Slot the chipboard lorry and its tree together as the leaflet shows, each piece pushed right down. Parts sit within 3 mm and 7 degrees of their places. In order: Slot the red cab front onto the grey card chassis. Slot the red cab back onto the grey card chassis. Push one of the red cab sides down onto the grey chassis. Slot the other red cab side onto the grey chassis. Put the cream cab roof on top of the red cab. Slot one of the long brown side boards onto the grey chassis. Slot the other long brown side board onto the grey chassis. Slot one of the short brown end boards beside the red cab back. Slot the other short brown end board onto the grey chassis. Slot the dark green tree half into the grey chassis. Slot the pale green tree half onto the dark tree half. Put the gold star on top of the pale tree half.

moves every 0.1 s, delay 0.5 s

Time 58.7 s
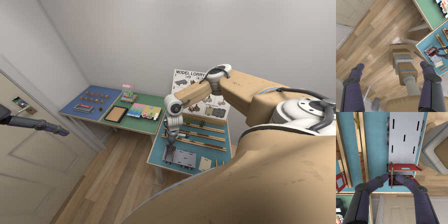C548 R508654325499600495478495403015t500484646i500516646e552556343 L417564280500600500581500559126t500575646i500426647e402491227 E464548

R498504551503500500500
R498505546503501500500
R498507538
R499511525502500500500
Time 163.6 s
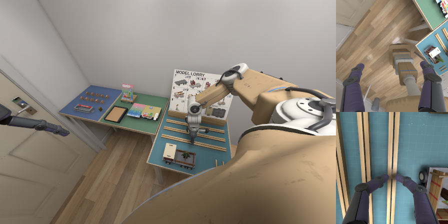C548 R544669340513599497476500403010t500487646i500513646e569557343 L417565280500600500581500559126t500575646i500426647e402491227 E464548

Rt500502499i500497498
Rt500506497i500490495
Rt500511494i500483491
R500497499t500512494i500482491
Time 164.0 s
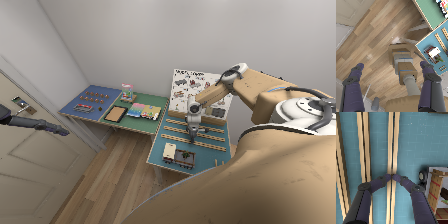C548 R544669340513599497476500403002t500491646i500509647e569557343 L417565280500600500581500559126t500575646i500426647e402491227 E464548

R500492499i500482491
R500486498
R499479497
R496473492
R492469485
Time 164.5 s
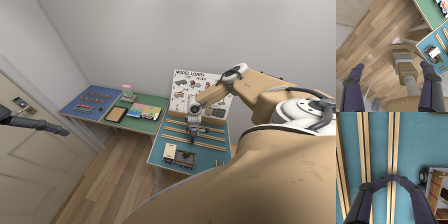C548 R544669340513599497476500403000t500493645i500507646e569557343 L417565280500600500581500559126t500575646i500426647e402491227 E464548

R487466476e493484504
R484466469499499499500e486485505
R481465465e481487505
R481466466499500500500e478487504
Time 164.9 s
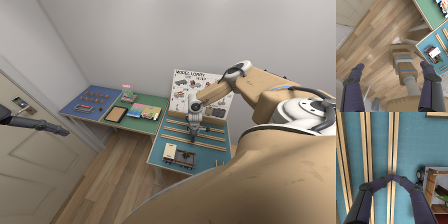C548 R544663340513599497476500403000t500493645i500507646e571552343 L417565280500600500581500559126t500575646i500426647e402491227 E464548

R482468468499500500500
R485472470498499500500
R487477474
R489483479e474486500
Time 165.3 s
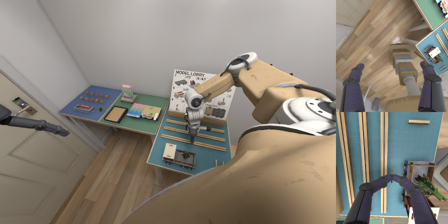C548 R539651331513599497476500403000t500493645i500507646e569547345 L417565280500600500581500559126t500575646i500426647e402491227 E464548

R492489485e478485500
R495496490
R498500494
hold
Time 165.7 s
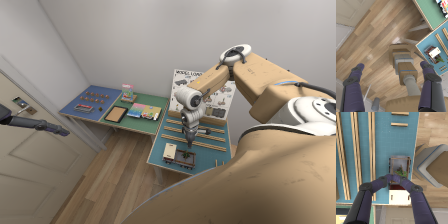C548 R532638318513599496477499403000t500493645i500507646e561542346 L417565280500600500581500559126t500575646i500426647e402491228 E464548

hold
hold
hold
hold
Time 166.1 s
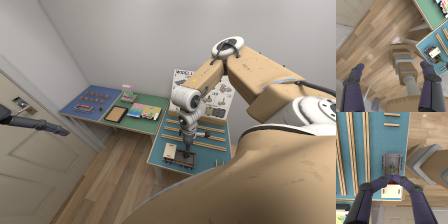C548 R529633312513599495477498403000t500493645i500507646e552537346 L417564280500600500581500559126t500575646i500426647e402491228 E464548

hold
hold
R500499499
R500500499499500500500
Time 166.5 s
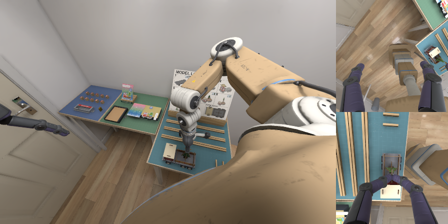C548 R528634312513599495477498403000t500493645i500507646e552538346 L417564280500600500581500559126t500575646i500426647e402491228 E464548

R500502499
R500503499499501500500
R500504498
R500505498
R500505499
R500504499
R500504498
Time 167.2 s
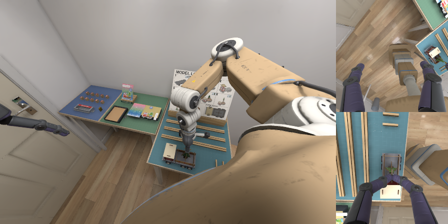C548 R528635312513599494477497403000t500493645i500507646e553539346 L417564280500600500581500559126t500575646i500426647e402491228 E464548

R500503498
R501503499
R501503499
R500503499
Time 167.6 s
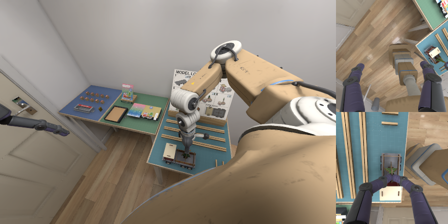C548 R528637312513599493477496403000t500493645i500507646e553540346 L417564280500600500581500559126t500575646i500426647e402491228 E464548

hold
R500500498
R500500498
R500501499
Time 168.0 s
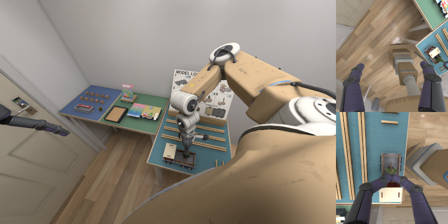C548 R528639312513599493477496403000t500493645i500507646e553542346 L417564280500600500581500559126t500575646i500426647e402491228 E464548

R500501499
R500499499
hold
hold
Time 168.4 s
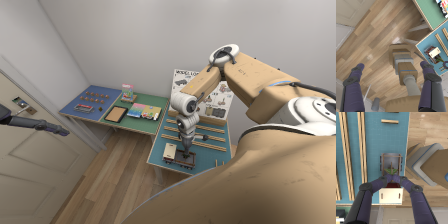C548 R528640312513599493477496403000t500493645i500507646e552543346 L417564280500600500581500559126t500575646i500426647e402491228 E464548

hold
hold
hold
Rt500510495i500484492
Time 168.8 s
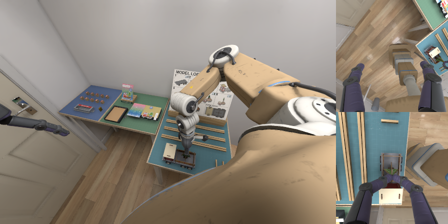C548 R528640312513599493477496403000t500493645i500507646e553543346 L417564280500600500581500559126t500575646i500426647e402491228 E464548

Rt500505498i500493497
Rt500499500i500501500
Rt500497500i500502500
R501499498t500495500i500504500
Rt500487500i500513500
Rt500487500i500514500
Ri500510500
hold
Rt500499501
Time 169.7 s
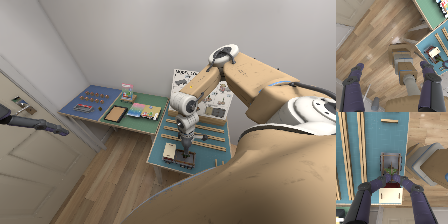C548 R528640312513599493477496403003t500490645i500510646e553543346 L417564280500600500581500559126t500575646i500426647e402491228 E464548

hold
hold
hold
R500498499
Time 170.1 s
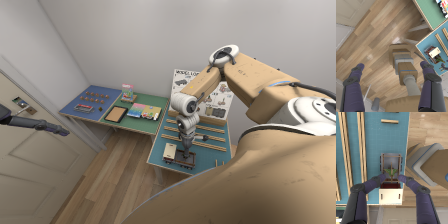C548 R528640312513599493477496403028t500477645i500522646e553543346 L417564280500600500581500559126t500575646i500426647e402491228 E464548

hold
R500497499
R500494498
R500490498
R500487499
R498487502
R495487506
R490485512
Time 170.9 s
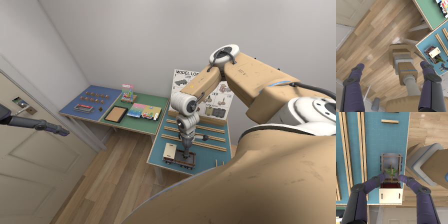C548 R528639312513599493476496403029t500477646i500523646e553542346 L417564280500600500581500559126t500575646i500426647e402491228 E464548

R485482518
R482480523
R481479525e496480499
R483481523e493476498
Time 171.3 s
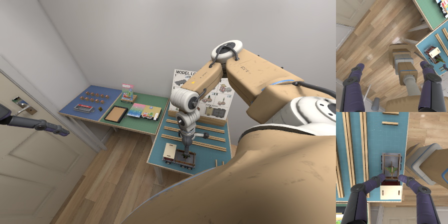C548 R528635313513599493477496403029t500477646i500523646e553540346 L417564280500600500581500559126t500575646i500426647e402491228 E464548

R485483519e491479497
R489487513
R493491508
R496495504
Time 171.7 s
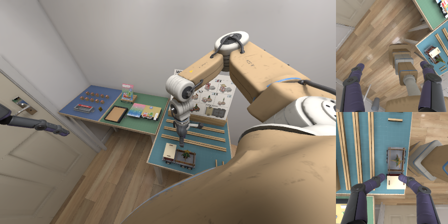C548 R521628321513599493476496403029t500477646i500523646e553534346 L417564280500600500581500559126t500575646i500426647e402491228 E464548

hold
hold
hold
hold
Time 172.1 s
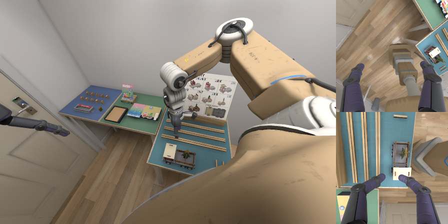C548 R516622329513599493476496403029t500477646i500523646e551526345 L417565280500600500581500559126t500575646i500426647e402491228 E464548

hold
hold
hold
hold
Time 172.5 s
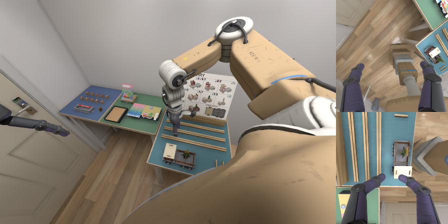C548 R515622330513599493477496403029t500477646i500523646e550525345 L417565280500600500581500559126t500575646i500426647e402491227 E464548

hold
hold
hold
hold
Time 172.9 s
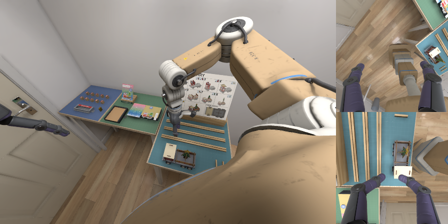C548 R515622330513599493477496403029t500477646i500523646e550525345 L417565280500600500581500559126t500575646i500426647e402491227 E464548

hold
hold
hold
hold
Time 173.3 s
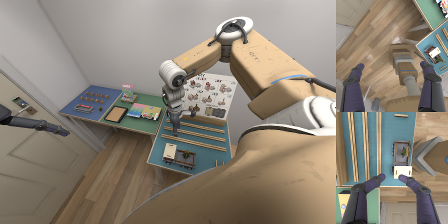C548 R515622330513599493477496403029t500477646i500523646e550525345 L417565280500600500581500559126t500575646i500426647e402491227 E464548

done
